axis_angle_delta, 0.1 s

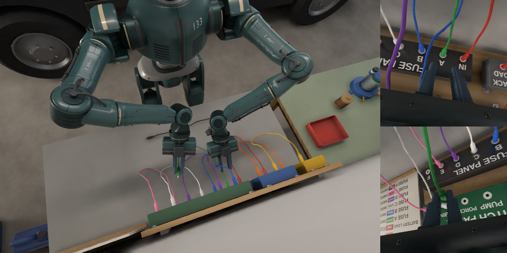R 499 -115 1018, 67 -22 -71, 31 95 0, 11. L 531 72 936, 72 0 -70, 1 100 2, 25. Base. Camera 639 -160 1760, -36 17 -92, 31 95 5

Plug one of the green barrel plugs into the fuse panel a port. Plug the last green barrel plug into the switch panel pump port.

right position: 0.1 0.2 0.2; rotation: 0.00 0.00 1.00 1.0; gripper: 0.0
left position: -3.8 0.1 3.2; rotation: 0.19 0.13 0.97 1.0
base: 0.0 0.0 0.0
